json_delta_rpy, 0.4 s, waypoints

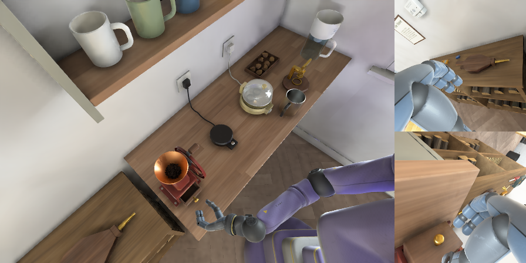R 553 -236 70, 57 -78 -27, 63 62 -46, 38, tips 16 13 106, 26 67 106, 7 67 106. L 528 -28 354, 0 0 -100, -100 0 0, 83, tips 17 11 104, 26 -92 107, 7 -92 107. Camera 537 -139 857, 4 -48 -88, -100 2 -5

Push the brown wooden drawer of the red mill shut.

{"right": {"position": {"x": 38.0, "y": -40.9, "z": -21.3}, "rotation": {"roll": 0.0, "pitch": 0.1, "yaw": 0.0}, "thumb": {"thumb_x": 0.5, "thumb_y": -0.1, "thumb_z": -0.6}, "index": {"index_x": 0.0, "index_y": 0.2, "index_z": 0.0}, "middle": {"middle_x": 0.0, "middle_y": 0.2, "middle_z": 0.0}}, "left": {"position": {"x": 0.5, "y": -0.4, "z": -0.4}}}
